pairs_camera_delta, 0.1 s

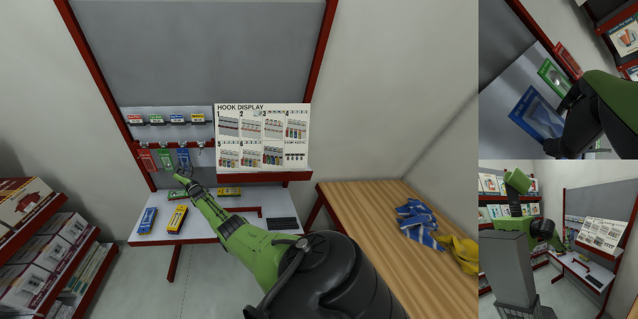R -286 24 831, -4 -83 56, -100 2 -5, 25, tips 15 19 124, 15 74 125, 6 45 63, -10 43 56. Base. Head -44 38. Camera 832, 0 -79 -62

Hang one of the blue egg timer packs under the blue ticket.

position x=-1 y=+0 z=+0 rotation rx=+0.0 ry=+0.2 rz=-0.4 grip=-15 thumb thumb_x=+0 thumb_y=+10 thumb_z=-1 index index_x=+1 index_y=-10 index_z=-2 middle middle_x=+0 middle_y=+0 middle_z=+0 ring ring_x=+0 ring_y=+0 ring_z=+0 | base forward=+0 left=+0 turn_left=+0.0 | head pan=+0.1 tilt=+0.0
